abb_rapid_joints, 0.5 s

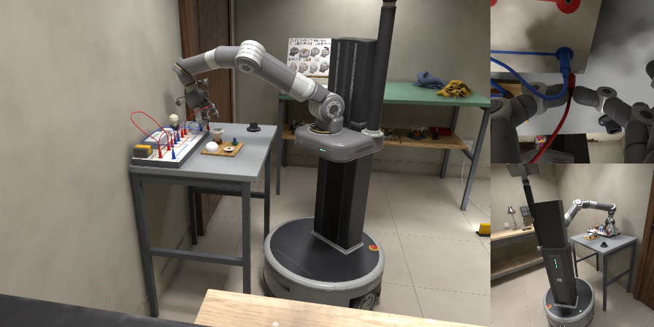R joints 19 54 -60 78 -2 106 24, 372 -463 864, -29 17 -94, -70 -71 9, 4, tips 0 -16 159, 30 94 176, 0 11 160, -30 95 176. Torso joints 608. Base. Camera 1254 1045 1396, -54 -74 -39, -80 59 -1
MoveAbsJ [18.5,54.1,-60.1,77.7,-1.6,106.1,24.3], vmax, fine, tool0;
g_MoveTo 3.5;
Set_thumb [0.0,-16.2,158.9];
Set_index [30.3,94.2,176.0];
Set_middle [0.0,10.6,160.5];
Set_ring [-30.3,94.5,176.1];
Set_torso [607.6];
Set_base [0.0,0.0,0.0];

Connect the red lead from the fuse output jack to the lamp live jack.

MoveAbsJ [18.2,52.3,-60.5,77.4,-3.8,108.1,23.6], vmax, fine, tool0;
g_MoveTo 0.1;
Set_thumb [0.0,-0.7,148.9];
Set_index [30.3,94.9,175.9];
Set_middle [0.0,-11.9,145.5];
Set_ring [-30.3,95.0,176.1];
Set_base [0.2,0.0,0.0];
